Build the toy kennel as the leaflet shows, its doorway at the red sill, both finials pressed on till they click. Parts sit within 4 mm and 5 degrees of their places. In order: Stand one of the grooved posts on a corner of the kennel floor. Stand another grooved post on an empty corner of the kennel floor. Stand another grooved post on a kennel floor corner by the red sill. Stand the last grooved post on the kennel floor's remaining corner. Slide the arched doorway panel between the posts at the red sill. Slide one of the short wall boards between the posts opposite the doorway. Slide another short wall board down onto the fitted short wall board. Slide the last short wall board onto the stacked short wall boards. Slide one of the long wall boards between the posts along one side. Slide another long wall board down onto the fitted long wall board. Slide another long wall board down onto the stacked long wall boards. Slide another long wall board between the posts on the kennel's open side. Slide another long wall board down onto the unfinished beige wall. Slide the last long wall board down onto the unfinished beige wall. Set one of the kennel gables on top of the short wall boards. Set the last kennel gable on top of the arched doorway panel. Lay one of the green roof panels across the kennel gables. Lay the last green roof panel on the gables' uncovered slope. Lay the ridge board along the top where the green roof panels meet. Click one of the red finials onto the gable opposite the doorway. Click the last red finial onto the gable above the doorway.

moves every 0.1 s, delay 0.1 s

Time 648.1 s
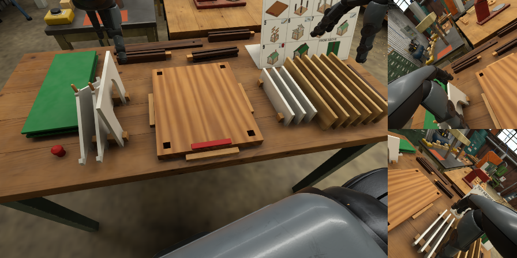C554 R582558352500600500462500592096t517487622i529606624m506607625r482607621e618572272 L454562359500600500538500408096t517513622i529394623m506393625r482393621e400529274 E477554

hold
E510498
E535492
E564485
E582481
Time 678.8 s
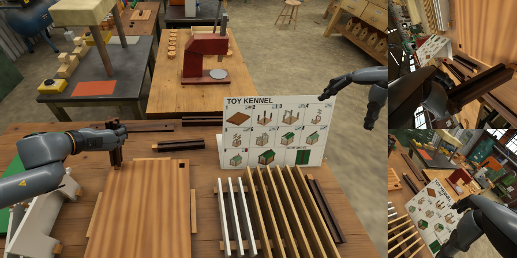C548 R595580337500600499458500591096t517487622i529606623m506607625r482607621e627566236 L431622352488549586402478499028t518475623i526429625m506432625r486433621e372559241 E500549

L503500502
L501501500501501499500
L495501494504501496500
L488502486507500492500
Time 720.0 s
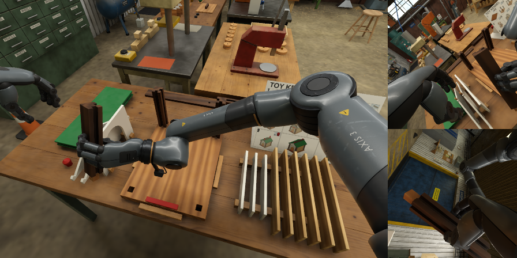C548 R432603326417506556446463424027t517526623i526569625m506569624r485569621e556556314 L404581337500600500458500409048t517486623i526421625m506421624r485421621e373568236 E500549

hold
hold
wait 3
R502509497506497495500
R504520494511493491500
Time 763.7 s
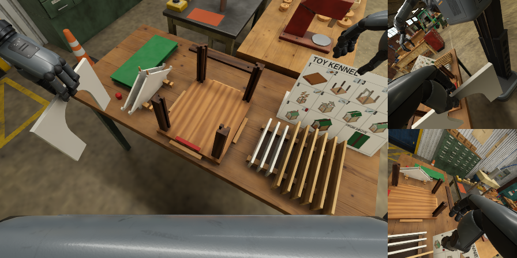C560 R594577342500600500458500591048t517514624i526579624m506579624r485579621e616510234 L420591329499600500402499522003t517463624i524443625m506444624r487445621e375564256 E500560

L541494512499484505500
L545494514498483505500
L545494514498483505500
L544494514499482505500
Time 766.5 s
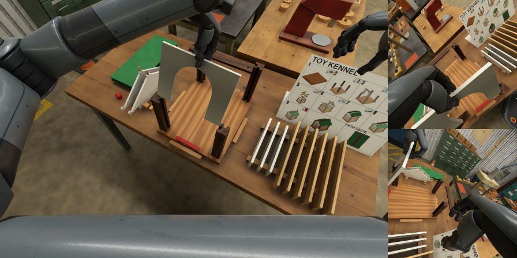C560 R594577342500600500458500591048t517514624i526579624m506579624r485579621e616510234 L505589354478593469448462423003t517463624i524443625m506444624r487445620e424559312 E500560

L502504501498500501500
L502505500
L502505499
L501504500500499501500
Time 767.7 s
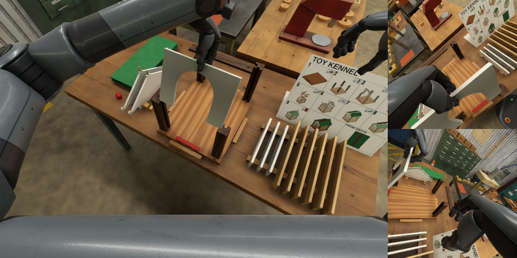C560 R594577342500600500458500591048t517514624i526579624m506579624r485579621e616510234 L506593355481592465448460424003t517463624i524443625m506444624r487445620e425562312 E500560

L500500501500502499500
L499499498502501499500
L496497495504500498500
L493496490507500496500
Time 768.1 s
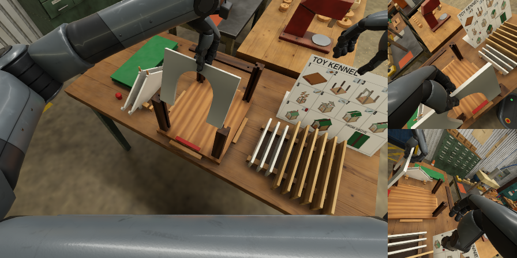C560 R594577342500600500458500591048t517514624i526579624m506579624r485579621e616510234 L506593355481592467446462425003t517463624i524443625m506444624r487445620e422562311 E500560

L489496485510500494500
L488497481511499493500
L487499480511499493500
L487501480512500493500e469508479
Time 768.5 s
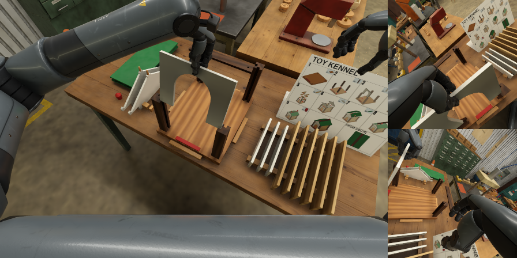C560 R594577342500600500458500591048t517514624i526579624m506579624r485579621e616510234 L502592349490598481444478420003t517463624i524443625m506444624r487445620e410567304 E500560

L489502481511500494500
L494502488506500496500
L498500496
hold
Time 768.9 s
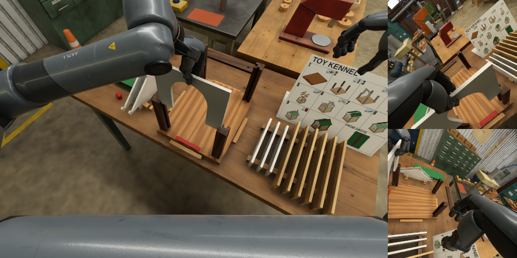C560 R594576342500600500458500591048t517514624i526579624m506579624r485579621e616510234 L498593343498600493443493418003t517463624i524443625m506444624r487445620e402569298 E500560

hold
hold
Lt506459478i498525487m500516490
L499501498501500500500
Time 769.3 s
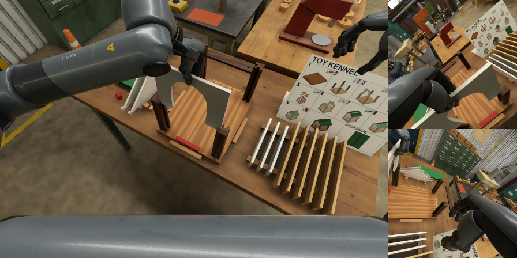C560 R594577342500600500458500591048t517514624i526579624m506579624r485579621e616510234 L498593343498600493443493418003t517463624i524443625m506444624r487445620e402569298 E500560

L497503495503500499500
L497506494503500498500
L497511495502500498500
L498519497502500499500
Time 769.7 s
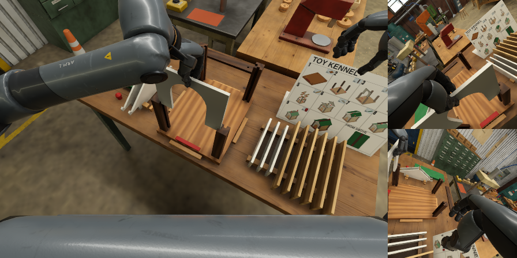C560 R594577342500600500458500591048t517514624i526579624m506579624r485579621e616510234 L497595341500600496443497418003t517464624i524443625m506444624r487445620e399571295 E500560

L499528499
L500533500
L500535500
L500535500
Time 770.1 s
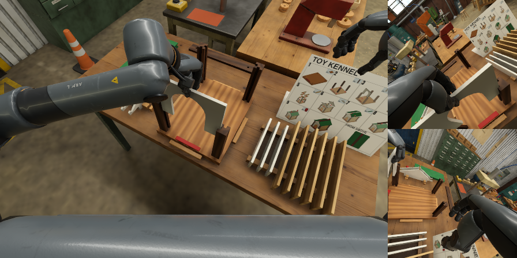C560 R594577342500600500458500591048t517514624i526579624m506579624r485579621e616510234 L497607341500600498443498418003t517464624i524444624m506445623r487446620e399577291 E500560

L500536499
L500536499
L500535499
L500535500e501511493
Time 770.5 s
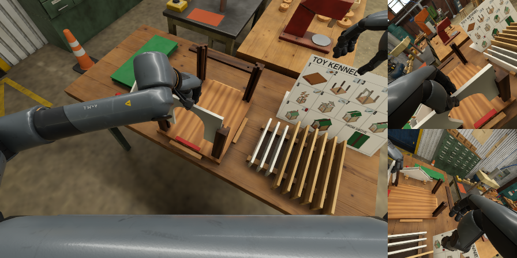C560 R594577342500600500458500591048t517514624i526579624m506579624r485579621e616510234 L497623341500600498443498418003t517464624i524444624m506445623r487446620e399584287 E500560

L500535500
L500531499
L500525499t507458477m500514492r500503499
L500519500
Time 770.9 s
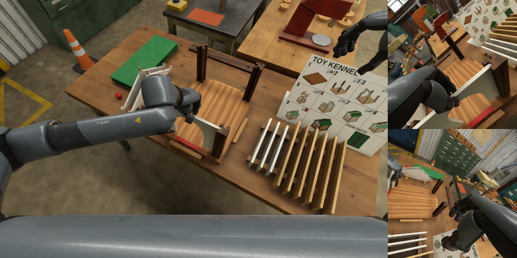C560 R594577342500600500458500591048t517514624i526579624m506579624r485579621e616510234 L497637341500600497443498418003t517464624i524444624m506445623r487446620e400588284 E500560

L500513500
L500507499
hold
hold
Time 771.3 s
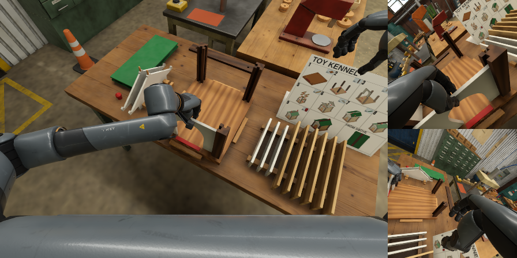C560 R594576342500600500458500591048t517514624i526579624m506579624r485579621e616510234 L498641341500600498443499418003t517464624i524444624m506445623r487446620e401590284 E500560

hold
L499505500t505467485i499518492m500511495
Lt501488497i500507498m500504499r500501500
Lt500501500i500499500m500499500r500499500
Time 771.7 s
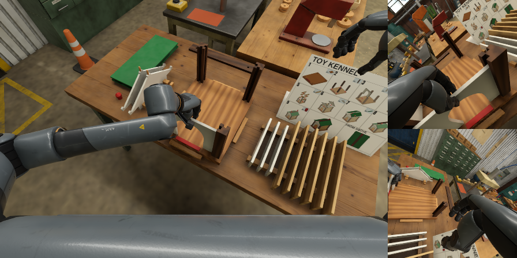C560 R594576342500600500458500591048t517514624i526579624m506579624r485579621e616510234 L497641342500600498443499418004t516465624i524444624m506445623r487446620e401590284 E500560

Lt500501500i500499500m500499500r500498500
Lt500501500i500498500m500498500r500498500
Lt500501500i500498500m500498500r500497500
Lt500506499i501495500m500494500r499494500
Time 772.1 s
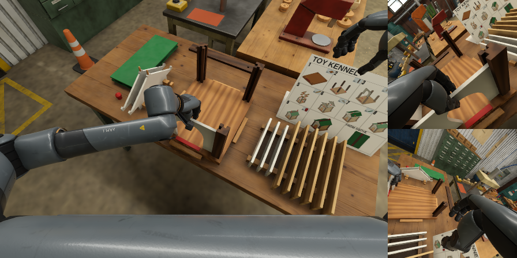C560 R594577342500600500458500591048t517514624i526579624m506579624r485579621e616510234 L497642341500600498443498418009t516467625i525441625m506442624r487444620e401590283 E500560

Lt501508499i501491500m500490501r499491500
Lt500505499i501494500m500493501r499492501
hold
Lt500499500
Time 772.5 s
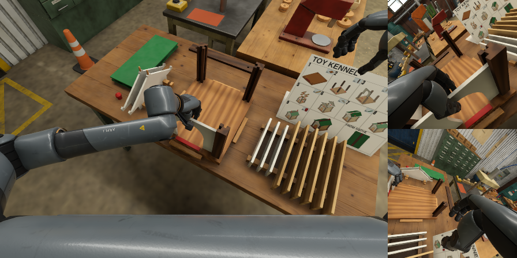C560 R594576342500600500458500591048t517514624i526579624m506579624r485579621e616510234 L497642341500600498443498418023t517474623i525434625m506434624r486434621e401590283 E500560

hold
hold
L500487500
L499473500
L495461501500499500500
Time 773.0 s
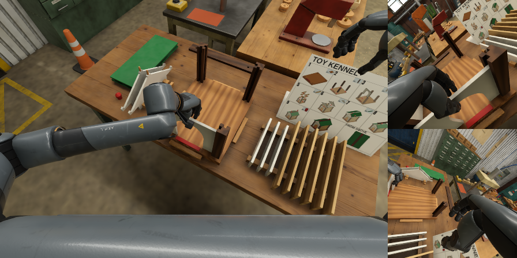C560 R594576342500600500458500591048t517514624i526579624m506579624r485579621e616510234 L497636341500600498443498418022t517473624i525434625m506434624r486434621e400588284 E500560

L490454500e488477506
L486449500500499500500e486473505
L485448500500498500500e486473504
L485448499500498500500
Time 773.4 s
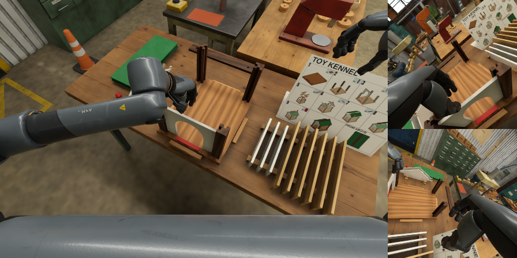C560 R594577342500600500458500591048t517514624i526579624m506579624r485579621e616510234 L492616341501600498445499416022t517473624i525434625m506434624r486434621e394578286 E500560

L485447500500498500500
L485448500
L485448500500498500500
L485448500
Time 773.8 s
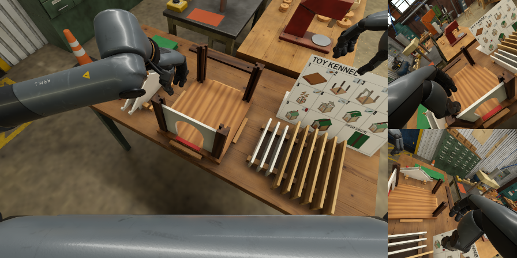C560 R594577342500600500458500591048t517514624i526579624m506579624r485579621e616510234 L485593341501600499448499415022t517473624i525434625m506434624r486434621e390567287 E500560

L485448500500498501500
L481449500
L477453500500498500500
L466463500500498500500
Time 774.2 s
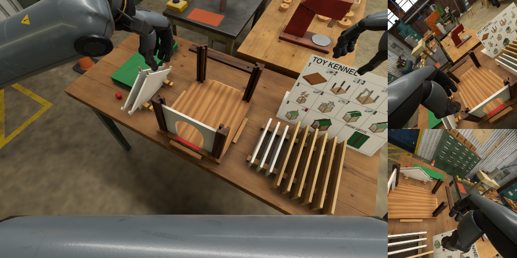C560 R594577342500600500458500591048t517514624i526579624m506579624r485579621e616510234 L477572341500600499450499414022t517473624i525434625m506434624r486434621e386556285 E500560

L455475499500498500500
L449487499500498500500
L446496499500498500500
L445500499500498500500
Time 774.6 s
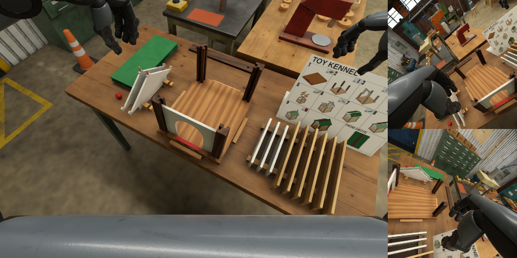C560 R594577342500600500458500591048t517514624i526579624m506579624r485579621e616510234 L456565341501600499452500412022t517473624i525434625m506434624r486434621e377550268 E500560

L445500500500498500500
L447501500500498501500
L447503500500498501500
L447509500
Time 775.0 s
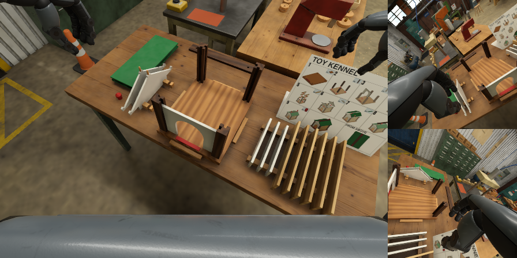C560 R594577342500600500458500591048t517514624i526579624m506579624r485579621e616510234 L433565341501600500455500411022t517473624i525434625m506434624r486434621e372551251 E500560

L447515500500498500500
L450520500500497501500
L454523499
L464521499500498501500
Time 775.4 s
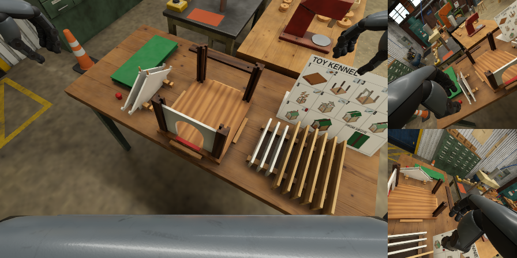C560 R594577342500600500458500591048t517514624i526579624m506579624r485579621e616510234 L412573340501600500457501410022t517473624i525434625m506434624r486434621e373563243 E500560

L475516500
L487509500
hold
hold
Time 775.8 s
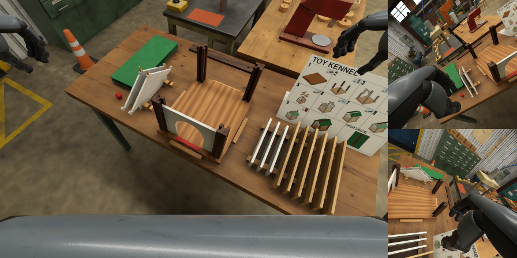C560 R594577342500600500458500591048t517514624i526579624m506579624r485579621e616510234 L404577340500600501458501409022t517473624i525434625m506434624r486434621e373567240 E500560

hold
hold
L500500500
R500503500e500504500 L500503500e500502500
R500509500e500510500 L500509500e500508500
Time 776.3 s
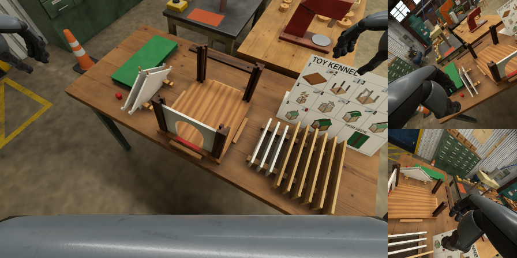C560 R594577342500600500458500591048t517514624i526579624m506579624r485579621e616510234 L405577340500600500458500409022t517473624i525434625m506434624r486434621e373567240 E500560

R500516500e500516500 L500516500e500516500
R500521500e500520500 L500521500e500520500
R500526500e500522501 L500526500e500523499
R500527500e500523501 L500527500e500524499
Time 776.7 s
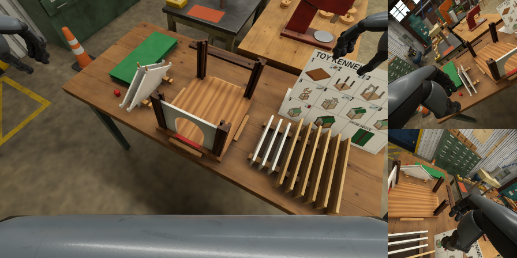C560 R594578342500600500458500591048t517514624i526579624m506579624r485579621e616510234 L404578340500600500458500409022t517473624i525434625m506434624r486434621e373567240 E500560

R500523500e500522500 L500523500e500523500
R500522500e500522500 L500522500e500522500
R500521500e500522500 L500521500e500522500
R500521500e500522500 L500521500e500522500
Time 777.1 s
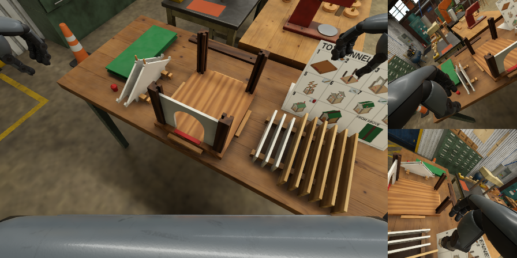C560 R594578342500600500458500591048t517514624i526579624m506579624r485579621e616510234 L404579340500600500458500409022t517473624i525434625m506434624r486434621e373567240 E500560

R500521500e500522500 L500521500e500522500
R500522500e500522500 L500522500e500522500
R500522500e500522500 L500522500e500522500
R500521500e500522500 L500521500e500522500
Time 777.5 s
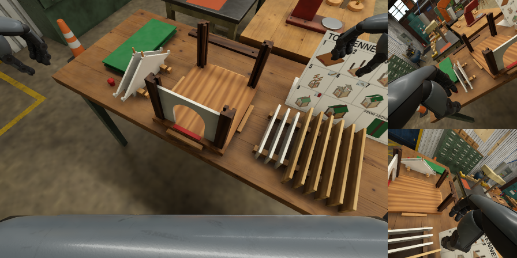C560 R594578342500600500458500591048t517514624i526579624m506579624r485579621e616510234 L404579340500600500458500409022t517473624i525434625m506434624r486434621e373567240 E500560

R500521500e500522499 L500521500e500522500
R500519499e500521499 L500519500e500521501
R500514499e499519498 L500514500e499518502
R500507500e499511499 L500507500
